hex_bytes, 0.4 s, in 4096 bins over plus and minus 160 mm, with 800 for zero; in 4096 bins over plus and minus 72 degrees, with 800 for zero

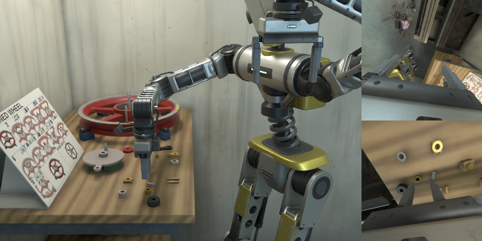R -115 548 1117, 0 100 0, 7 0 100, 39. L 218 183 820, 0 100 0, -100 0 -3, 110. Base. Camera 616, 0 32 95, 100 1 0

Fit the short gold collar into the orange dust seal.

7D876C89C8048007BFA61800800800800800800000800800800
